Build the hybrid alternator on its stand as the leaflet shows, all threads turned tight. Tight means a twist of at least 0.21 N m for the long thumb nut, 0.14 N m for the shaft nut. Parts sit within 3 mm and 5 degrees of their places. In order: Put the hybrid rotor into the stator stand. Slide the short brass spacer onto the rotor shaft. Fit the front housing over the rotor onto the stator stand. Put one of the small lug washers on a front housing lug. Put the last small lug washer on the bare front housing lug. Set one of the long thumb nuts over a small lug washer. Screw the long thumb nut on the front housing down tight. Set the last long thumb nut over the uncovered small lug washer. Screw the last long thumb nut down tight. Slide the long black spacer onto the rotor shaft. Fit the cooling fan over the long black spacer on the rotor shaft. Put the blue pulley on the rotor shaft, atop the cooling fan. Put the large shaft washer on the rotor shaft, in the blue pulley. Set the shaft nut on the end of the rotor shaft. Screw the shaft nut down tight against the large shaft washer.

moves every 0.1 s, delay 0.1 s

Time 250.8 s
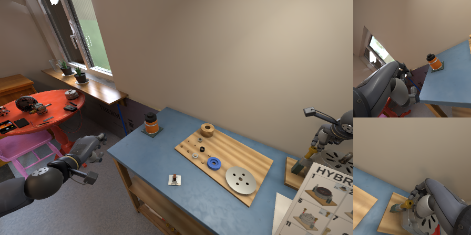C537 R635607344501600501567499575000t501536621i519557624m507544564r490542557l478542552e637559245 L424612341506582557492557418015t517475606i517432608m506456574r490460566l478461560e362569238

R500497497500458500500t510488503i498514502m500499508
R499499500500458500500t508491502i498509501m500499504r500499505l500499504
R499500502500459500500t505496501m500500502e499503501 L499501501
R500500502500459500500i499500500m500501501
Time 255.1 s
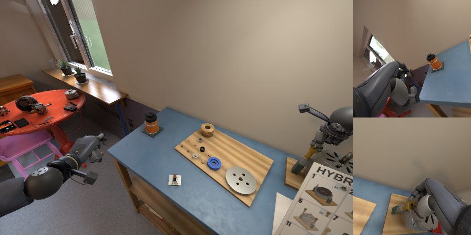C537 R635608346501600502579498561000t493537619i517553622m507545564r490543556l478542551e637558250 L425611340506582557492557418015t517475606i517432608m506456574r490460566l478461560e363569238

R504499489t518489504i498516502m500499507r500499505l501499504
R504499490t516483505i497520503m500498509r500498506l501498505
Rt511483503i498520502
R499501502t508488502i499510501r500500502
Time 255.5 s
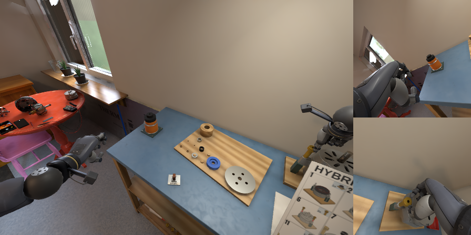C537 R635607344500600500580500560016t510526623i516569625m507543571r490541561l479540555e636558251 L424611341506582557492557418015t517475606i517432608m506456574r490460566l478461560e362569240

R498501504t506496501i500502500m499500502r500500502l500500502 L499502502
Rt502500500
Rt500498500i501503501m499500505
Rt499488501i502513502m499503520r500499501l500499501
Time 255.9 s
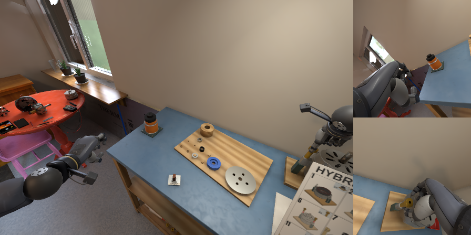C537 R635608344500600500580500559025t515519624i515575625m506543574r490541564l478540558e636558250 L424611340506582557492557418015t517475606i517432608m506456574r490460566l478461560e362569238

Rt500476500i505524500m499524542r500500501
R501501500t500473498i506524498m499555545r500500502
Rt500480498i504515498m501554531l501500501 L501500502
R501500499t500489498i504509498m501539510 L501500501
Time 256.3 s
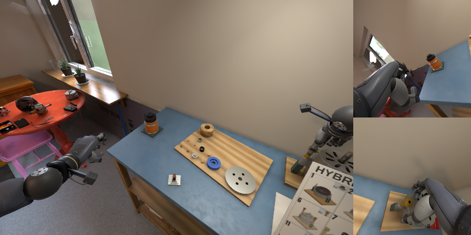C537 R635608344500600500580500559079t515495624i521600626m505577622r490540565l478539559e636558250 L424611340506582557492557418015t517475606i517432608m506456574r490460566l478461560e362569238

Rm502519500
Rm501509499
R499499500t500508502i501493501m500496500
R497496504501500500500t500517501i500484501m500488500
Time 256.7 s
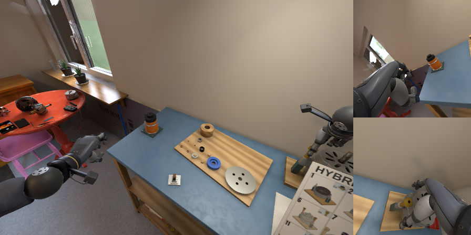C537 R635608344500600500580500559096t515488623i524605624m506606625r490540566l479539559e636558250 L424611341506582557492557418015t517475606i517432608m506456574r490460566l478461560e362569239

R495493507502500499500t500516501m500488500
R494493508502500499500t500511500i500489500m500488500
R491495509502500499500t500511500i500488500m500488500
R480498512502502498500t500513500i500488500m500488500
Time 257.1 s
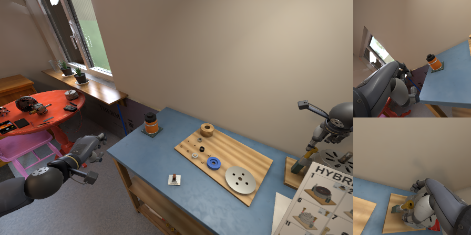C537 R633605347501600502580498559070t515505624i524588625m506590625r490540566l479539559e636558252 L424611341506582557492557418015t517475606i517432608m506456574r490460566l478461560e362569239

R468502515502504497500t500512500i500488500m500488500
R459505516501504497500t500501500i500499500m500499500
R453506517501503497500t501508499i500496499m500495499r500500498l500500499e487492538
R451506517501503497500t500502500i500498500m500495500r500499500l500500501e485490540
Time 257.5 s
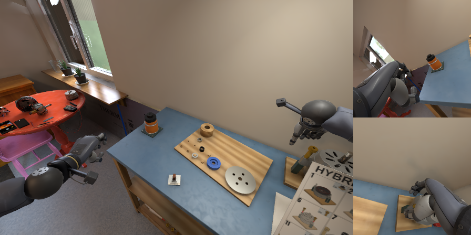C537 R618606353505600505583493555048t515516625i524577625m506580625r490540566l479539559e633556263 L424611341506582557492557418015t517475606i517432608m506456574r490460566l478461560e362569239

R451506516501503498500t500503500m500495500r500500501
R452507516501503499500t500502500m500499500r500500501l500500501
R452508516501502499500t501511498i500494499m500496499r500501498l500500498
R452509515500502499500t499500500i500499500m500499500r500500499l500500499
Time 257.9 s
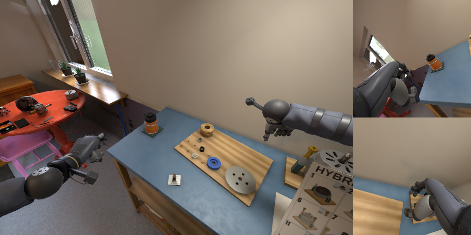C537 R596609360508599506585490551040t515520624i524575625m506575625r490540566l479539560e625553281 L424611341506582557492557418015t517475606i517432608m506456574r490460566l478461560e362569239

R452509514500502500500t500497500i500501500e469500539
R451510514500502500500t499494501r500500501l500500501e466499537
R452511514499502501500r500500501
R453513513
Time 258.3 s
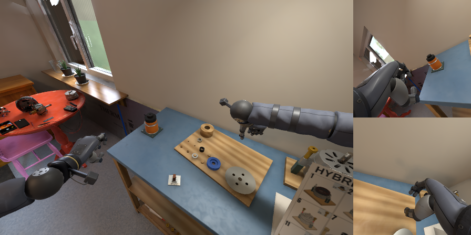C537 R574614366509599506587489548040t515520624i524574625m506574625r490540565l478539559e611553298 L424611341506582557492557418015t517475606i517432608m506456574r490460566l478461560e362569239

R453514513499501501500
R454517512499502502500e462509525
R455519511499502503500e461508522
R456522510499502503500
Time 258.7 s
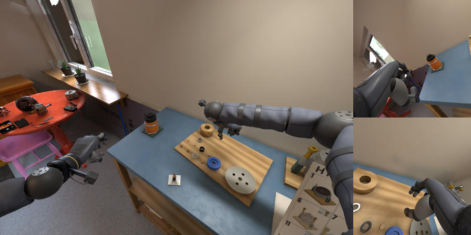C537 R554621372507600504588492546040t515519624i524574625m506574625r490540566l478539560e594557310 L424611341506582557492557418015t517475606i517432608m506456574r490460566l478461560e362569239

R458524509498501503500
R464527507498501504500
R472529505499501504500
R482524502
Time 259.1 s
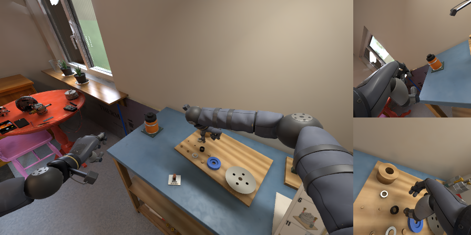C537 R536632375502600500590498544040t515519624i524574625m506574625r490540566l478539560e577564317 L425611341506582557492557418015t517475606i517432608m506456574r490460566l478461560e362569239

R490516500500501501500
R496507500
hold
hold
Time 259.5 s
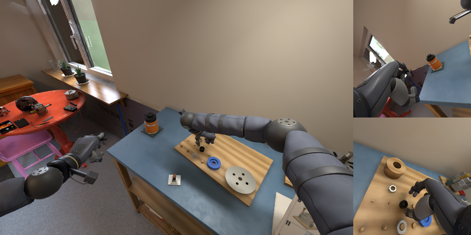C537 R532638375501600500590499543040t515519624i524574625m506574625r490540566l478539560e571569318 L424611341506582557492557418015t517475606i517432608m506456574r490460566l478461560e362569239

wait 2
R500507499500499501500
R499514498
R499517498500499500500e498505499
R499516499
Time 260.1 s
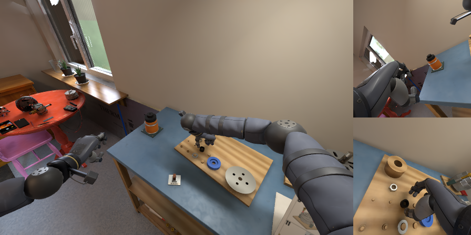C537 R532641375500600500590500544040t515519624i524574625m506574625r490540566l478539560e572570318 L424611341506582557492557418015t517475606i517432608m506456574r490460566l478461560e362569239

R499515499
R500513499
R501507500
hold
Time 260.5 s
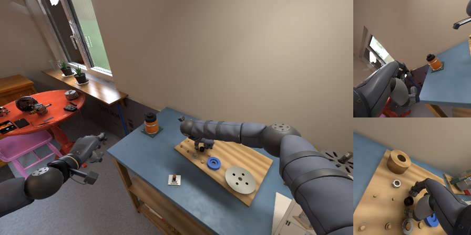C537 R531648374500600500589500545040t515519624i524574625m506574625r490540566l478539560e570573318 L424611341506582557492557418015t517475606i517432608m506456574r490460566l478461560e362569239

hold
hold
Rt500506500i500495500m500495500
hold
Ri500495500m500495500
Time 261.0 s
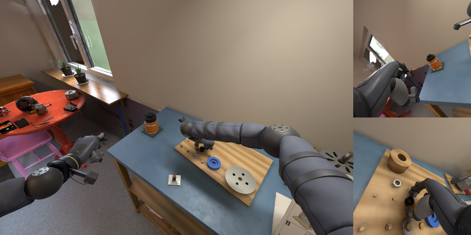C537 R531648374500600500589500545036t515522625i524572625m506572625r490540566l478539560e570574318 L425611341506582557492557418015t517475606i517432608m506456574r490460566l478461560e362569239

Rt500505500i500495500m500495500
Rt500504500i500495500m500495500
Rt500504500i500495500m500495500
Rt500505500i500495500m500495500
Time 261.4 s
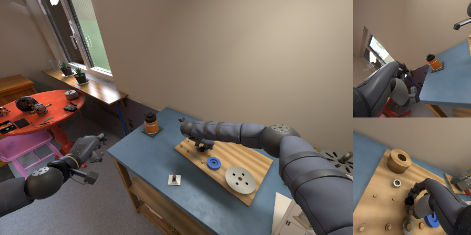C537 R531648374500600500589500545024t515527625i524566625m506566625r490540566l478539560e570574318 L424611341506582557492557418015t517475606i517432608m506456574r490460566l478461560e362569239

Rt500500499i500499500m500495500
Rt500503499i500498499m500499499
Rt501508498i499497499m500498499r500500499l501500499
Rt501514497i499495499m500497498r500500497l501500497
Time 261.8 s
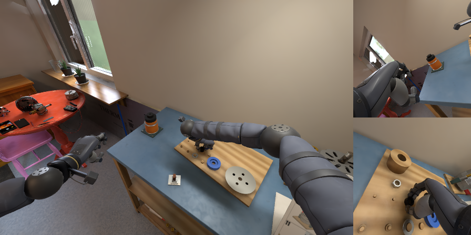C537 R532648374500600500590500545022t515527624i524564625m506563625r490540566l478539560e570573318 L424611341506582557492557418015t517475606i517432608m506456574r490460566l478461560e362569239

Rt501514497i499494499m500495498
Ri499493498m500494497r500500497
Rm500494498r500500497l501500497
hold
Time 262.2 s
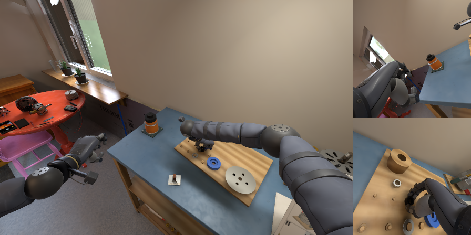C537 R531648374500600500589500545020t515529624i524564625m506563625r490540563l479539557e570574318 L424611341506582557492557418015t517475606i517432608m506456574r490460566l478461560e362569239

Rt501513496r500500497
Rr500500497l500500498
R500496500
R500489500
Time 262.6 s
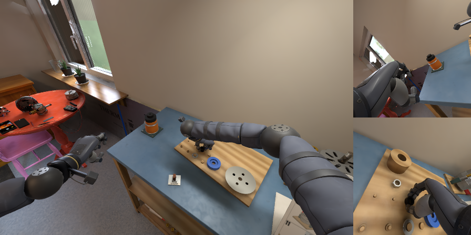C537 R531648374500600500589500545020t515529624i524564625m506563625r490540559l479539554e570574318 L424611341506582557492557418015t517475606i517432608m506456574r490460566l478461560e362569239

R501482500r500501498l500501498
R503477500
R508470499
R517463497r499501499l500501499e523477496
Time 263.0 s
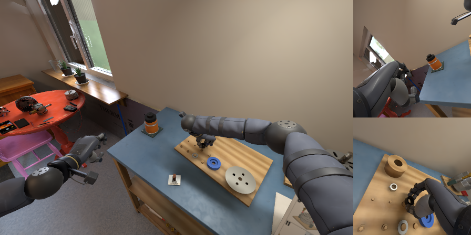C537 R532639375500600500589500545020t515529624i524564625m506563625r491541557l479540552e572570318 L424611341506582557492557418015t517475606i517432608m506456574r490460566l478461560e362569239

R527460494e530474493
R534462491e535478489
R539467489r500502499l500501500e538482485
R542471487e539485481
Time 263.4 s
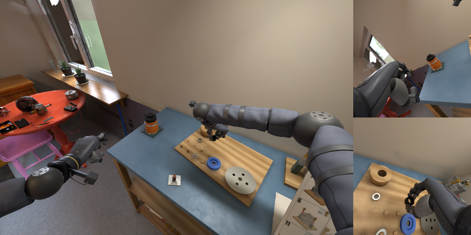C537 R545623372500600500589500545020t515529624i524564625m506563625r490541556l478541551e585560315 L425611341506582557492557418015t517475606i517432608m506456574r490460566l478461560e362569239

R543473486e540486477
R544477484e539488474
R545480483e538490471
R546481483e534492470
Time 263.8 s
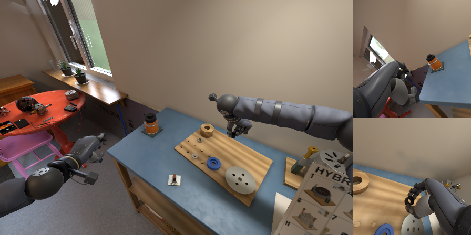C537 R565612365500600500589500545020t515529624i524564625m506563625r490543556l478542551e603554305 L424612341506582557492557418015t517475606i517432608m506456574r490460566l478461560e362569239

R547482484
R547484483
R547485482
R547487481
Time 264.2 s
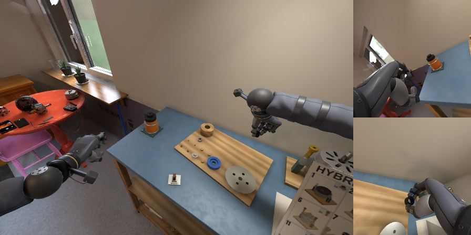C537 R586603358500600500589500545020t515529624i524564625m506563625r490543556l478542551e618551290 L424611341506582557492557418015t517475606i517432608m506456574r490460566l478461560e362569239

R547488481
R548488481e520502462
R548489481e517501462
R547490481500501500500
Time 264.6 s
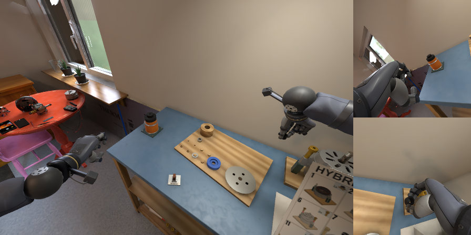C537 R607598350500600500589500545020t515529624i524564625m506563625r490543556l478542551e629553273 L424611341506582557492557418015t517475606i517432608m506456574r490460566l478461560e362569239

R547491480
R548491479
R548492479
R547493478
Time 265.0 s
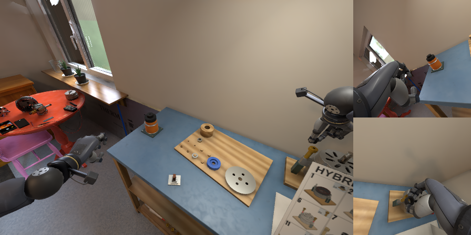C537 R629595341500600500590500544020t515529624i524564625m506563625r490543556l478542551e635556256 L424611341506582557492557418015t517475606i517432608m506456574r490460566l478461560e362569239

R545494478
R542495480
R534496483
R524498487
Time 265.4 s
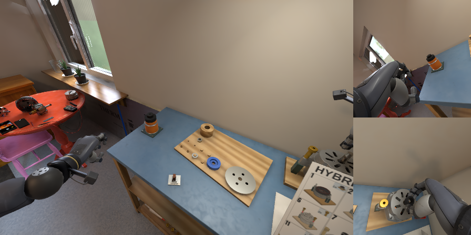C537 R648592332499600500590500544020t515529624i524564625m506563625r490543556l478542551e637559243 L424611341506582557492557418015t517475606i517432608m506456574r490460566l478461560e362569239

R513499493
R504499498
hold
hold
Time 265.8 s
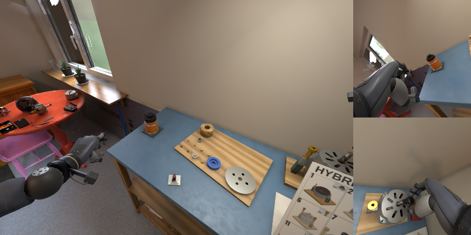C537 R653592330500600500590500544020t515529624i524564625m506563625r490543556l478542551e637560239 L424611341506582557492557418015t517475606i517432608m506456574r490460566l478461560e362569239

hold
R500507502e499504500
R500514504
R500513503501500500500
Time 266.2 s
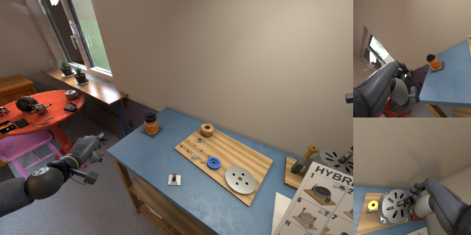C537 R653594330500600500590500544020t515529624i524564625m506563625r490543556l478542551e637560239 L424611341506582557492557418015t517475606i517432608m506456574r490460566l478461560e362569239

R500511501
R499509500
R499507499
R500504499
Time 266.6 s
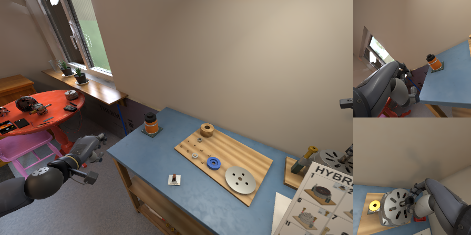C537 R653599331500600501590500544020t515529624i524564625m506563625r490543556l478542551e637561239 L424611341506582557492557418015t517475606i517432608m506456574r490460566l478461560e362569239

hold
hold
Rt500512497m499493497
hold
hold
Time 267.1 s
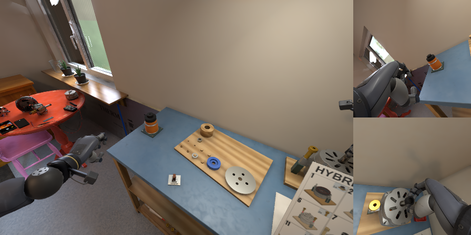C537 R653599331500600501590500544020t515529624i524564625m506563625r490543556l478542551e637561239 L424611341506582557492557418015t517475606i517432608m506456574r490460566l478461560e362569239

R500507500
R500515500
R500519500
R500520500
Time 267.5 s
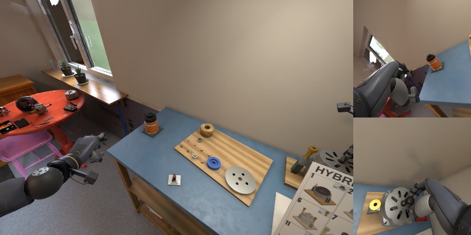C537 R653602331500600501590500544019t515529624i524564625m506563625r490543556l478542551e637561238 L424611341506582557492557418015t517475606i517432608m506456574r490460566l478461560e362569239

R500515500
R499511499
hold
hold
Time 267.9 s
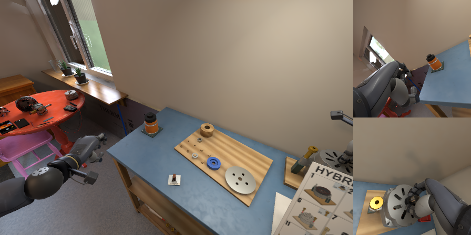C537 R653610331500600501590500544019t515529624i524564625m506563625r490543556l478542551e637561238 L424611341506582557492557418015t517475606i517432608m506456574r490460566l478461560e362569239

R500500500
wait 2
Rt500511497i500494498m500495498
Rt500504499i500498499m500498499
Rt500499500i500501500m500501500
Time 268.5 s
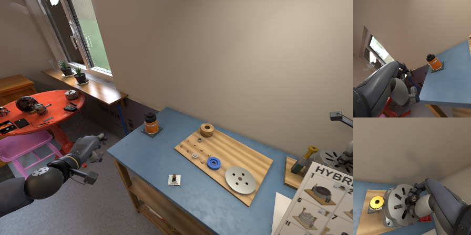C537 R653610331500600501590500544019t515529624i524564625m506563625r490543556l478542551e637561238 L424611341506582557492557418015t517475606i517432608m506456574r490460566l478461560e362569239

Rt500498500i499502500m500502500
Rt500497500i499503500m500503500
Rt500496500i500504500m500504500
Rt500493500i500507500m500508500r500499504l500499503
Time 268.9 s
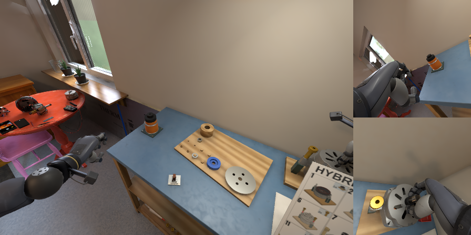C537 R653610331500600501590500544025t515526624i523567625m506566625r490543556l478542551e637561238 L424611341506582557492557418015t517475606i517432608m506456574r490460566l478461560e362569239

hold
Rr500498507l501498506
Rm501502500l500499503
Rr500500503l500500503
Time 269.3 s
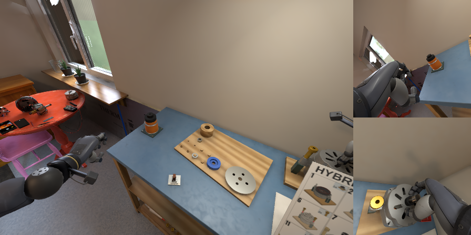C537 R653610331500600501590500544038t514520624i523573625m506573625r490541561l478540555e637561238 L424611341506582557492557418015t517475606i517432608m506456574r490460566l478461560e362569239

Rr500500502l500500502
R500499500r500500502
R500492500 L497501501497502498500
R500482500r500500502l501500501 L494502502493504496500
R499475500r500499501 L493503502492504495500
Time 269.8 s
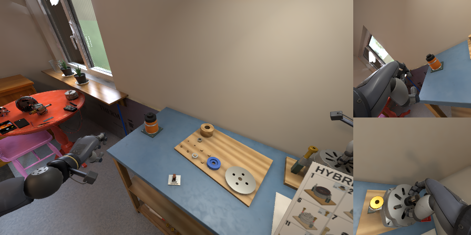C537 R653609331500600501590500544039t514520624i523573625m507573625r490541565l478540558e637561238 L424612341507583555492556417015t517475606i517432608m506456574r490460566l478461560e362569239

R498472500 L493503502492504494500
R490475503l500499501 L493503503492505494500
R478481506501500501500 L493502503492505494500
R466487510502500501500 L493503503491504495500
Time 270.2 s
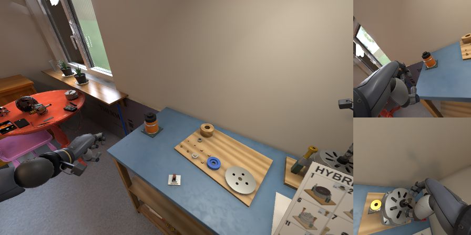C537 R651597331500600501590500544039t514520624i523573625m507573625r490540566l479540559e637560240 L421613342518588544490546412015t517475606i517432608m506456574r490460566l478461560e361565237

R457493513502500501500 L493503503491504495500
R453496514502500501500 L493503503491505494500
R451497514502500501500 L493504503492505494500
R451498513502500501500 L493504503492505494500
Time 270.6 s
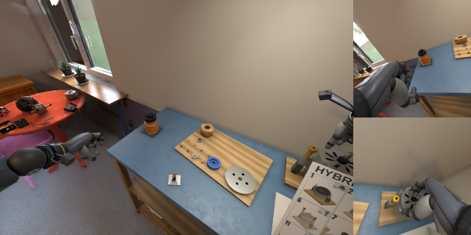C537 R634593336498600505590499544039t514520624i523573625m507573625r490540566l479539560e636558247 L419615342528591530487535407015t517475606i517432608m506456574r490460566l478461560e361562238

R452500512503500501500 L493504503491504494500
R452504508503500501500 L494503503491504495500
R452510504503500502500e493494524 L494503502491505495500
R453516499503500502500e493494521 L494503503492505494500
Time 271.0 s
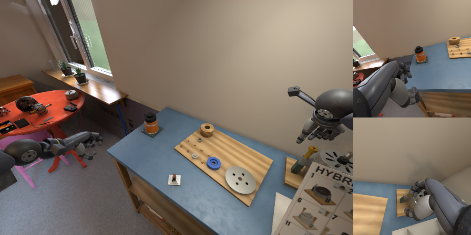C537 R612594341497600509590498544039t514520624i523573625m507573625r490540566l479539560e634556258 L416616343538591516484524404015t517475606i517432608m506456574r490460566l478461560e362560241

R455521495503500501500 L494504503492505494500
R459526491503500501500 L494504502492505494500
R463530487502500502500 L494503503492504494500
R467531485502500502500 L494504503491504495500
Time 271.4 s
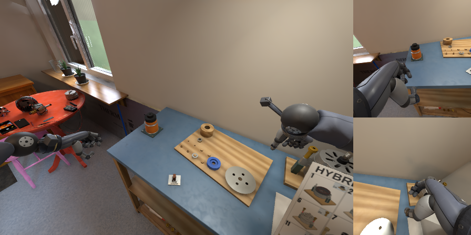C537 R592603339496599514590498544039t514520624i523573625m507573625r490540566l479539560e631555268 L413618344547588502478514403015t517475606i517432608m506456574r490460566l478461560e363562246

R471530485502500501500 L494504503491505495500
R477523488502500501500 L494504503492505494500
R484515492 L494504503492504495500
R492508496e497499506 L496502502495503497500e504502508
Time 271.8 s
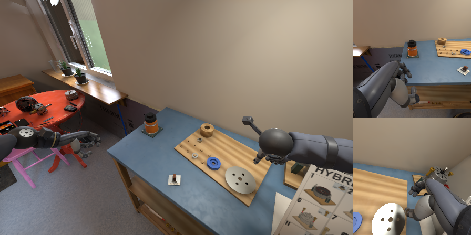C537 R579615333494598517590498543039t514520624i523573625m507573625r490540566l479539560e628557275 L411619345554583487472503404015t517475606i517432608m506456574r490460566l478461560e365565252

R498503498 Le502499506
L500500499
hold
hold
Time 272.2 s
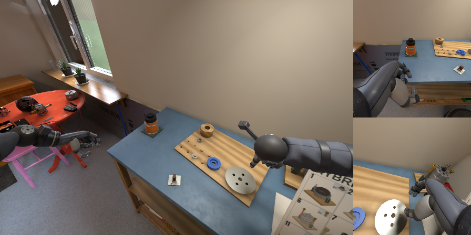C537 R577618332494598517590498543039t514520624i523573625m507573625r490540566l479539560e627557277 L410620345556581482469500405015t517475606i517432608m506456574r490460566l478461560e366565255

hold
R500500501
R500500501 L499500500
hold
